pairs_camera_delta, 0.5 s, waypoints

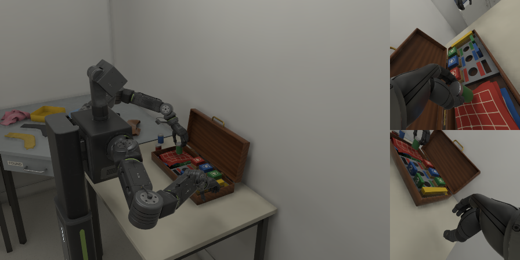R 52 270 1552, 9 81 57, 52 -53 67, 43, tips 12 12 104, 18 67 105, 3 68 105, -11 68 102, -24 69 92. L -87 78 1995, -1 90 43, -78 -28 56, 29, tips 12 -20 104, 18 -62 105, 3 -63 105, -10 -57 102, -23 -59 92. Base. Camera 1048, 2 -91 -42

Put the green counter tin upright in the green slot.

R: position x=+0 y=+1 z=+0 grip=+1 thumb thumb_x=+0 thumb_y=+0 thumb_z=+0 index index_x=+0 index_y=+0 index_z=+0 middle middle_x=+0 middle_y=+0 middle_z=+0 ring ring_x=+0 ring_y=+0 ring_z=+0 | L: position x=+96 y=+83 z=-167 rotation rx=-0.4 ry=+18.5 rz=+8.7 grip=-15 thumb thumb_x=+2 thumb_y=-16 thumb_z=-4 index index_x=-1 index_y=+11 index_z=-2 middle middle_x=+0 middle_y=+5 middle_z=-1 ring ring_x=+0 ring_y=+0 ring_z=+0 little little_x=+0 little_y=+0 little_z=+0 | base forward=+0 left=+0 turn_left=+0.0
